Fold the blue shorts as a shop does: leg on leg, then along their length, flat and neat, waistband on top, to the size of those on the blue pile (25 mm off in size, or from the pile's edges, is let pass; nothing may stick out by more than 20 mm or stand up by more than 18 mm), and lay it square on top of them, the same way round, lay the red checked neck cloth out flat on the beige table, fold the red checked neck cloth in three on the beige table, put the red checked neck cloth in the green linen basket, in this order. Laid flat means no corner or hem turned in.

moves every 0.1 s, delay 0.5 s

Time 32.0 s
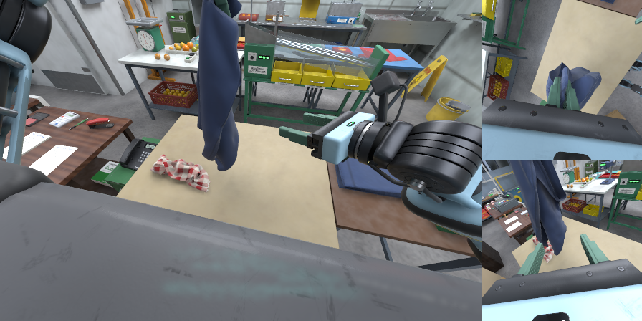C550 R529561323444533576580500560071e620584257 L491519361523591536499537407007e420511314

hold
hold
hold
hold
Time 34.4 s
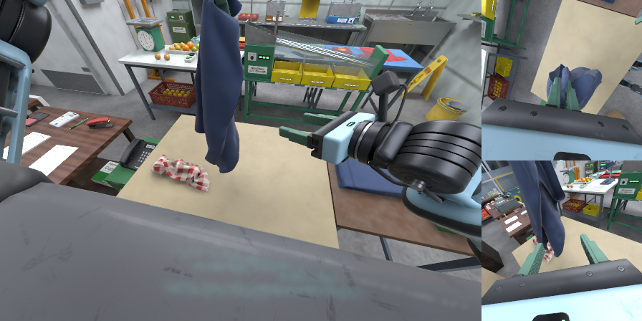C550 R529561323444533576580500560071e620584257 L491519361523591536499537407007e420511314

hold
hold
hold
hold
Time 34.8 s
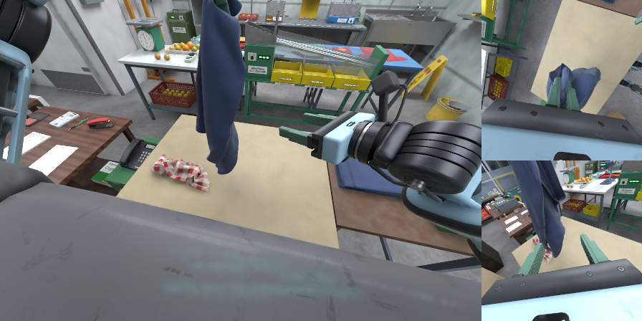C550 R529561323444533576580500560071e620584257 L491519361523591536499537407007e420511314

hold
hold
hold
hold
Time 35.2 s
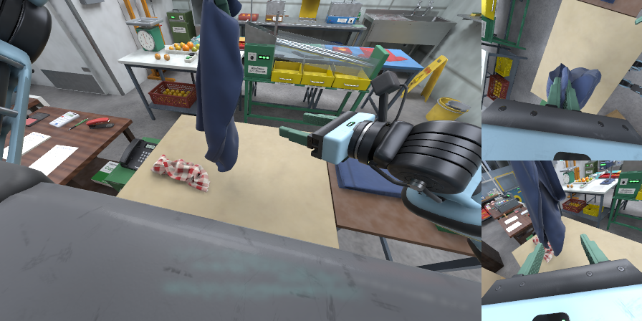C550 R529561323444533576580500560071e620584257 L491519361523591536499537407007e420511314

hold
hold
hold
hold
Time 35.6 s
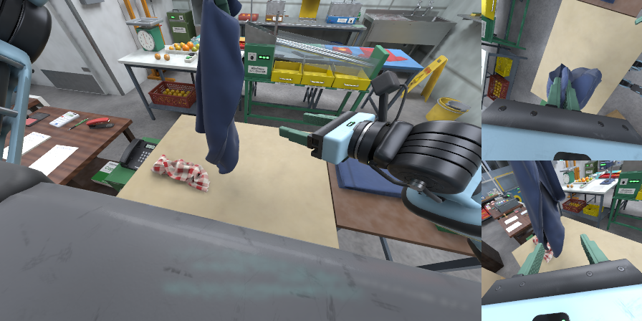C550 R529561323444533576580500560071e620584257 L491519361523591536499537407007e420511314

hold
hold
hold
hold
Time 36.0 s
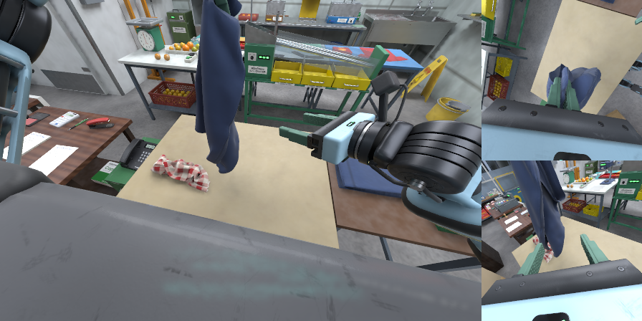C550 R529561323444533576580500560071e620584257 L491519361523591536499537407007e420511314

hold
hold
hold
hold
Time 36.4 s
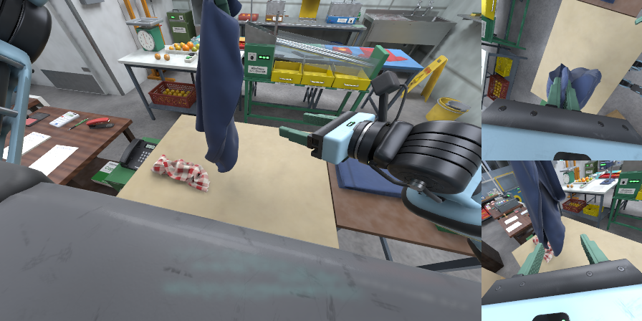C550 R529561323444533576580500560071e620584257 L491519361523591536499537407007e420511314

hold
hold
hold
hold
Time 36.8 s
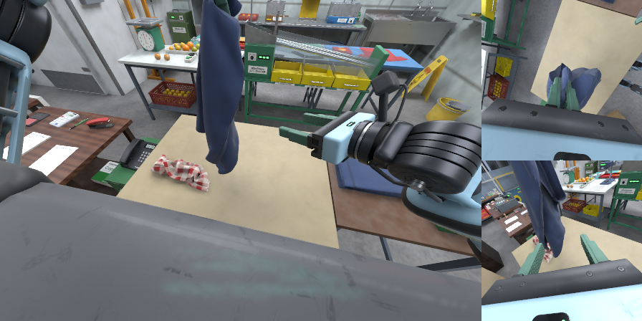C550 R529561323444533576580500560071e620584257 L491519361523591536499537407007e420511314

hold
hold
hold
hold
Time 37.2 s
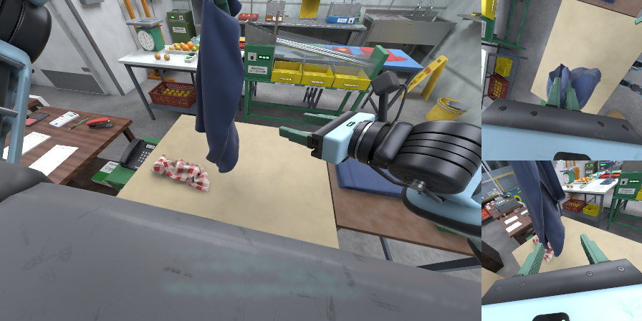C550 R529561323444533576580500560071e620584257 L491519361523591536499537407007e420511314

hold
hold
hold
hold
hold
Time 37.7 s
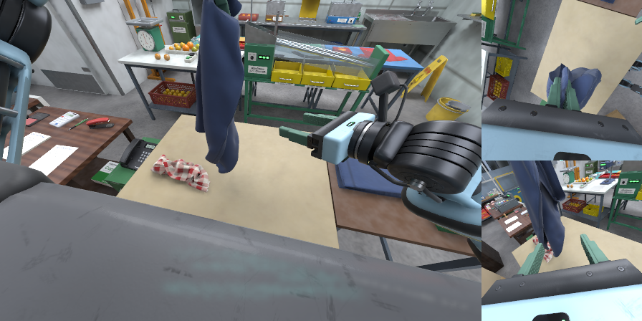C550 R529561323444533576580500560071e620584257 L491519361523591536499537407007e420511314

hold
hold
hold
hold
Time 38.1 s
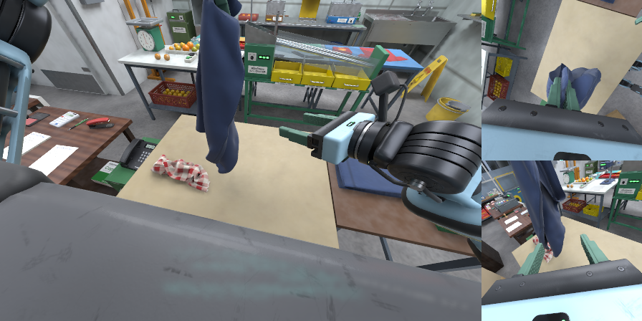C550 R529561323444533576580500560071e620584257 L491519361523591536499537407007e420511314

R501500516500495500524
R502500531501490501500e505491502
R502499537502488502500e503490504 Le498497498
R501498536502487502500e498492508
R498497533502487502500e493494512
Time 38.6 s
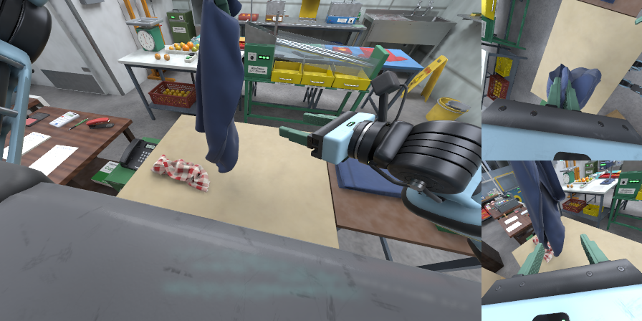C550 R529561323444533576580500560071e620584257 L491519361523591536499537407007e420511314

R496499531502488503500e490496515
R494499529502488502500e486498518
R493498528502488502500e482500520
R491498525502489502500
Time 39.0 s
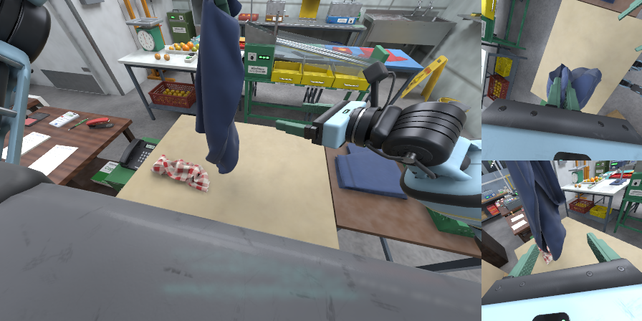C550 R530561335433532567571500570095e621580259 L491519361523591536499537407007e420510313

R488500524502491502500
R483499523502492503500
R479499523501492503500
R475500523501492503500
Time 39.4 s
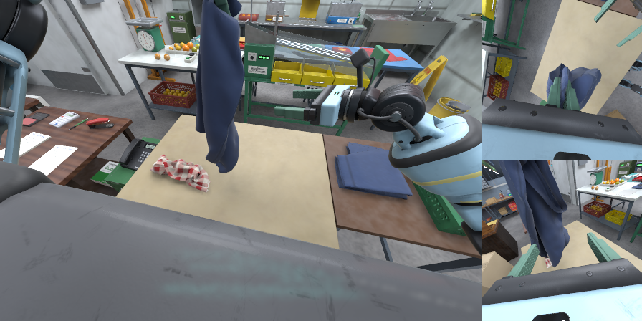C550 R528561348421528555557500582095e615579267 L491519361523591536499537407007e420510313

R471499522502492503500
R468499521502492503500
R469499518501493502500
R480500511501496501500
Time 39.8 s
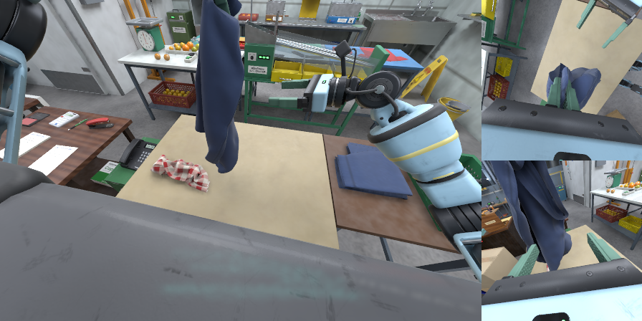C550 R522560359413523543545500589095e603580276 L491519360523591536499537407007e420510313

R493500504
hold
hold
hold
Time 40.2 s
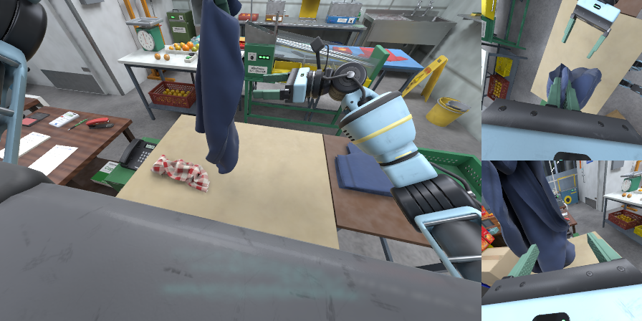C550 R510560368407518532533500594095e587577286 L491519360523591536499537407007e420510313

hold
hold
hold
hold
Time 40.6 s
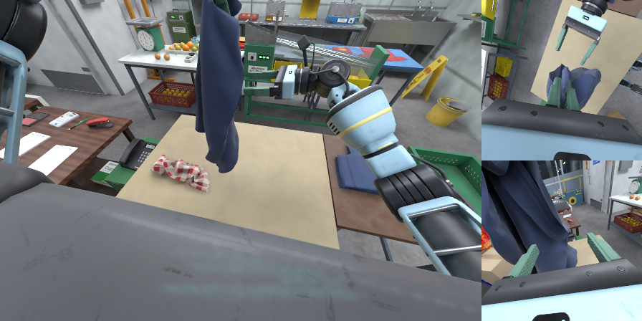C550 R506560370406518531531500595095e585577287 L491519360523591536499537407007e420510313

hold
hold
hold
hold
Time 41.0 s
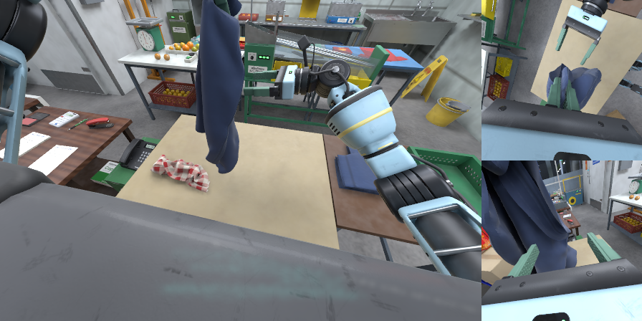C550 R506560370407518531531500595095e585577287 L491519360523591536499537407007e420510313

hold
hold
hold
hold
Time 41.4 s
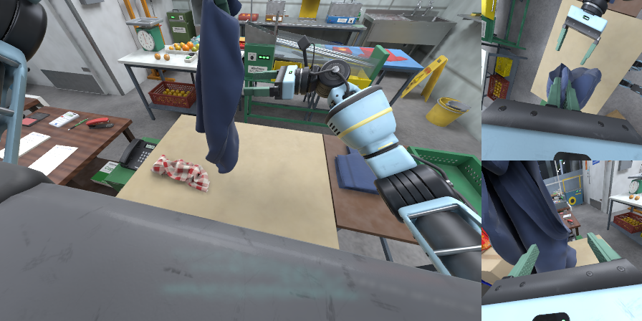C550 R506560370407518531531500595095e585577287 L491519360523591536499537407007e420510313

hold
hold
hold
hold
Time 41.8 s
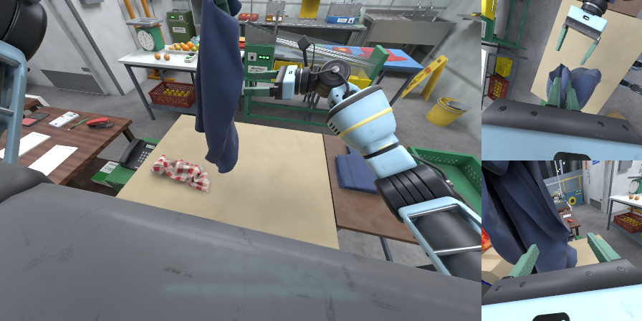C550 R506560370407518531531500595095e585577287 L491519360523591536499537407007e420510313

hold
R491500502500499501509
R482500505500499502500
R478500506501499503500
R479500506501499503500
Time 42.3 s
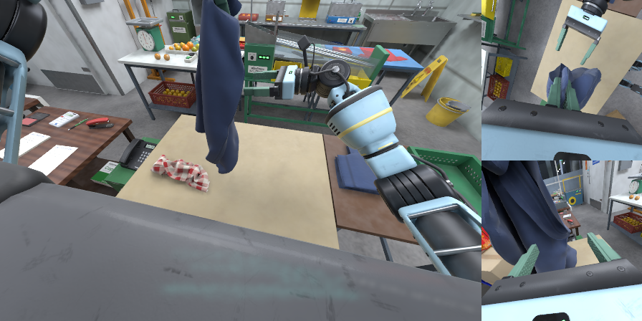C550 R506560370407518531531500595095e585577287 L491519360523591536499537407007e420510313

R479500506501499503500
R479499507501499503500
R479499507501499503500
R480499506501499503500
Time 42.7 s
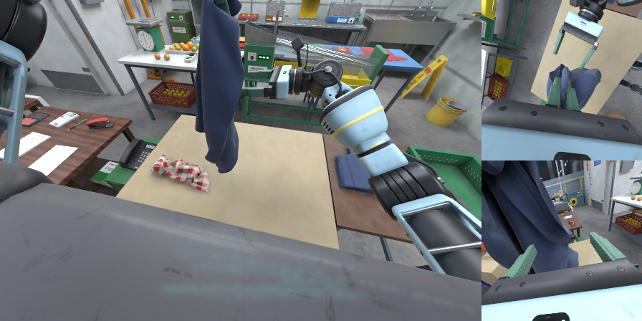C550 R500560372406515530530500595104e580576288 L491519360523591536499537407007e420510313

R487500503
hold
hold
hold
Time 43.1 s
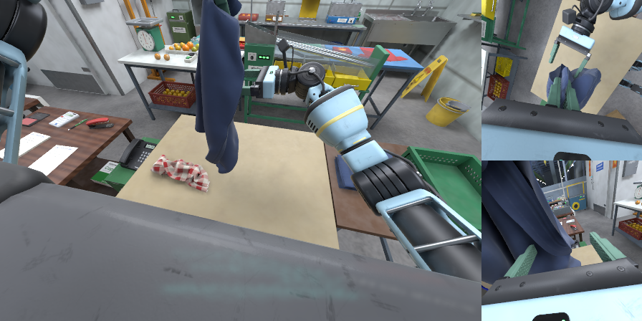C550 R491560375405511528528500596104e571575291 L491519360523591536499537407007e420510313

R500500500500500500460
R500500500500500500460
R500500500500500500460
R500500500500500500460
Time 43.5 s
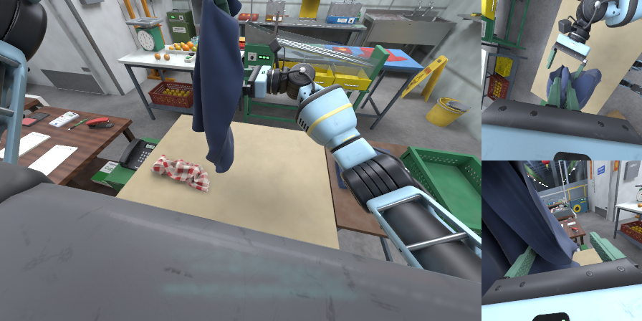C550 R488560376404509528528500596104e568575291 L491519360523591536499537407007e420510313

R500500500500500500460
R500500499500500500490
R500500499500500500490
R500500500500500500490
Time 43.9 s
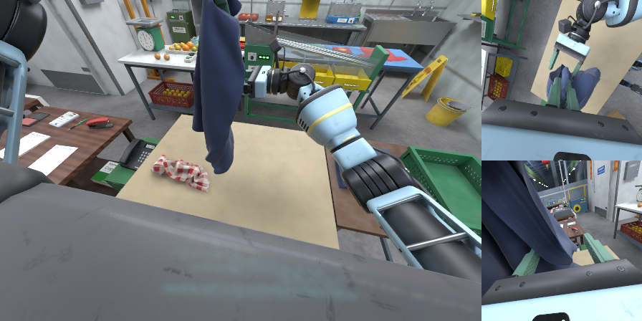C550 R488560376404509528528500596068e568575291 L491519360523591536499537407007e420510313

R500500500500500500490
R500500500500500500490
R500500500500500500490
R500500500500500500490
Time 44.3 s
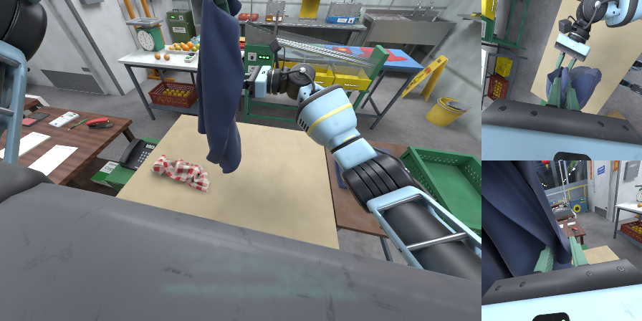C550 R488560376404509528528500596031e568575291 L491519360523591536499537407007e420510313

R500500500500500500491
R500500500500500500495
hold
hold
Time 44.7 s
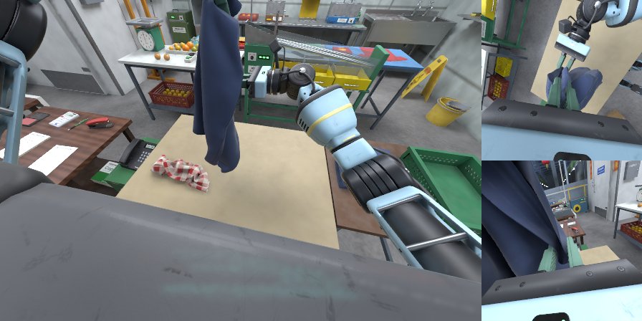C550 R488561376404509528528500596018e568575291 L491519360523591536499537407007e420510313

hold
hold
hold
hold
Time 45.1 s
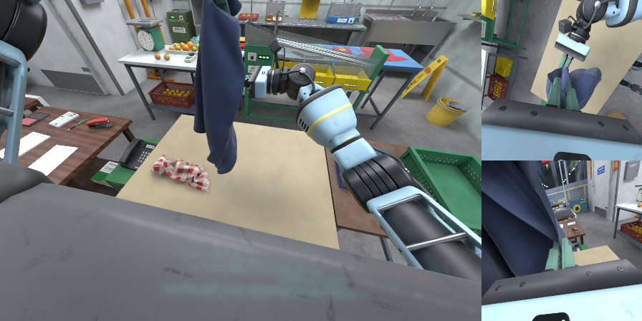C550 R488561376404509528528500596004e568575291 L491519360523591536499537407007e420510313

hold
hold
hold
hold
